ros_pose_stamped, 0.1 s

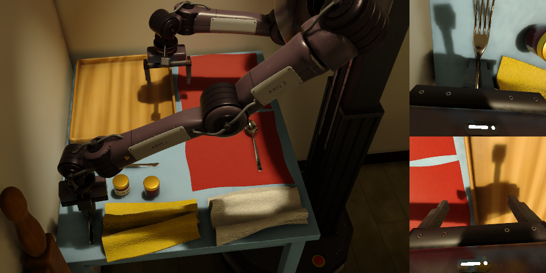R 409 -179 82, 0 0 -100, 100 0 0, 110. L 645 224 13, 3 0 -100, -100 -9 -3, 7. Base. Camera 425 891 1039, -8 -65 -75, -99 12 0
right_pose: {position: {x: 0.4089, y: -0.1791, z: 0.0824}, orientation: {x: -0.708, y: -0.706, z: 0.000, w: 0.000}}
right_gripper: {position: 0.1100}
left_pose: {position: {x: 0.6455, y: 0.2235, z: 0.0130}, orientation: {x: -0.737, y: 0.675, z: -0.012, w: 0.013}}
left_gripper: {position: 0.0066}
base: {forward: 0.0000, left: 0.0000, turn_left: 0.000}

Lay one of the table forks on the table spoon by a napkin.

right_pose: {position: {x: 0.4092, y: -0.1791, z: 0.0823}, orientation: {x: -0.708, y: -0.707, z: 0.000, w: 0.001}}
left_pose: {position: {x: 0.6446, y: 0.2230, z: 0.0223}, orientation: {x: -0.737, y: 0.676, z: -0.012, w: 0.014}}
left_gripper: {position: 0.0042}
base: {forward: -0.0001, left: 0.0000, turn_left: 0.000}
